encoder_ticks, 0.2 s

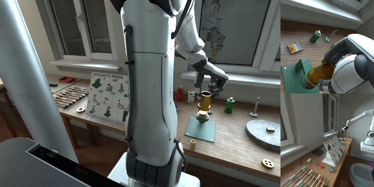R joints 0 -7 125 -53 48 59, 546 -76 1025, -1 0 -100, 71 -71 -1, 42, tips 20 36 176, 34 99 177, 9 99 178, -15 61 80, -31 59 72. Torso joints 503. Base. Camera -169 -95 1397, 78 42 -46, 44 -90 -7
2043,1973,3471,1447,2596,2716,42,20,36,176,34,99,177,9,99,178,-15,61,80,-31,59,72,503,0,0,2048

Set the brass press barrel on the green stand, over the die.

2042,1973,3477,1444,2592,2723,27,22,56,172,32,88,175,9,90,175,-14,61,80,-30,59,73,503,0,0,2048
